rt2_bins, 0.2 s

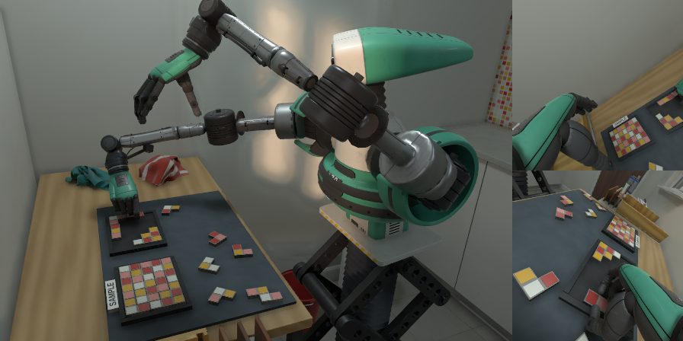R 554 -371 23, -12 -1 -99, -1 100 -1, 10, tips 17 29 108, 18 63 109, 7 45 63, -10 43 56, -22 42 51. L 489 -87 407, 0 0 -100, -100 0 0, 96, tips 15 12 123, 21 -106 124, 4 -106 125, -13 -107 122, -28 -104 102. Base. Camera 652 770 648, -36 -85 -39, -92 38 2

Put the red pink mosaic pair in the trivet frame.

0 128 128 131 128 128 128 222 128 126 128 128 130 128 128 128 128 128 128 128 128 128 128 128 128 128 128 128 128 0 128 128 128 128 128 128 128 128 128 128 128 128 128 128 128 128 128 128
